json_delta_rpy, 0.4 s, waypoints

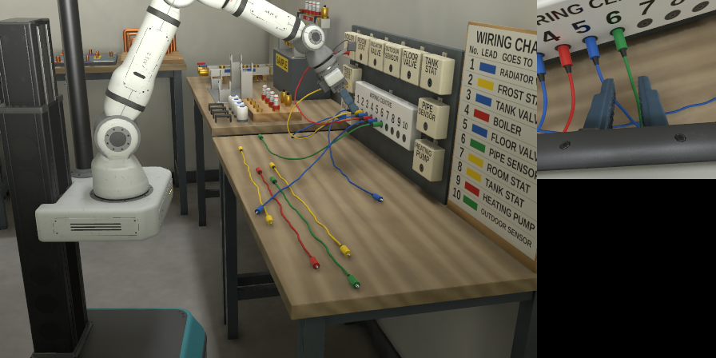R 690 133 174, 57 -1 -82, -1 -100 0, 23. Base. Camera 417 -1463 526, 2 94 -33, 100 -2 0

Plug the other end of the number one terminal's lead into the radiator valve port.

{"arm": {"position": {"x": -26.5, "y": -107.4, "z": -19.9}, "rotation": {"roll": -0.3, "pitch": -2.0, "yaw": -26.0}}, "base": {"forward": 0.2, "left": 0.0, "turn_left": 0.0}}
